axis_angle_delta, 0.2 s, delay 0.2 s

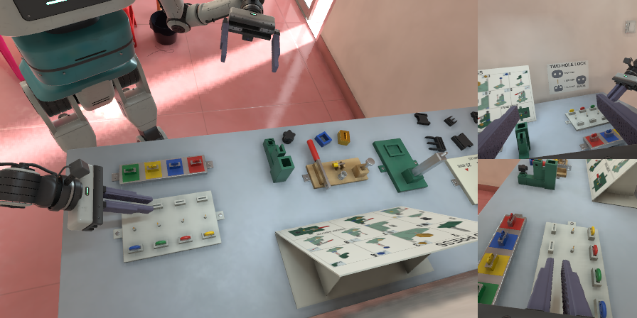R 529 -80 857, 33 68 -66, 90 -43 0, 13. L 398 318 1025, 76 -64 -7, -64 -76 7, 128. Base. Camera 799 -139 1538, -31 41 -86, 61 77 15

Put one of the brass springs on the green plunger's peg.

right position: 1.5 -5.0 -2.9; rotation: -0.41 0.57 0.71 0.7
left position: 0.0 0.0 0.0
base: 0.0 0.0 0.0
